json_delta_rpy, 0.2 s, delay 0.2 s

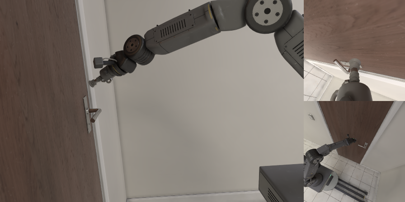R 317 673 1156, 23 84 -50, 21 46 86, 40. Camera -505 468 1306, 97 2 -26, 0 -100 -7

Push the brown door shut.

{"arm": {"position": {"x": -3.9, "y": -15.0, "z": 3.1}}}
